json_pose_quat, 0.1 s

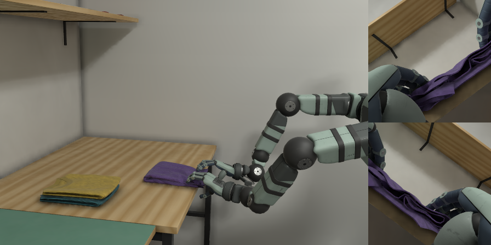R 667 -66 -8, 79 30 -54, 56 -1 83, 60, tips 12 3 104, 18 75 105, 3 76 105, -11 76 102. L 677 47 -8, 78 -34 -53, -56 1 -83, 60, tips 13 -3 105, 18 -76 105, 3 -76 105, -11 -76 102. Base. Camera 481 1357 497, 18 -96 -20, -98 -19 2
{"right": {"position": [0.667, -0.066, -0.008], "rotation": [0.233, 0.570, 0.666, 0.421], "gripper": 0.060, "thumb": [0.012, 0.003, 0.104], "index": [0.018, 0.075, 0.105], "middle": [0.003, 0.076, 0.105], "ring": [-0.011, 0.076, 0.102]}, "left": {"position": [0.677, 0.047, -0.008], "rotation": [0.221, -0.555, 0.677, -0.430], "gripper": 0.060, "thumb": [0.013, -0.003, 0.105], "index": [0.018, -0.076, 0.105], "middle": [0.003, -0.076, 0.105], "ring": [-0.011, -0.076, 0.102]}, "base": [0.000, 0.000, 0.000]}

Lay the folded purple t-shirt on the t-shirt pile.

{"right": {"position": [0.667, -0.066, -0.010], "gripper": 0.059, "thumb": [0.013, 0.004, 0.104], "middle": [0.003, 0.075, 0.105]}, "left": {"position": [0.677, 0.047, -0.009]}}
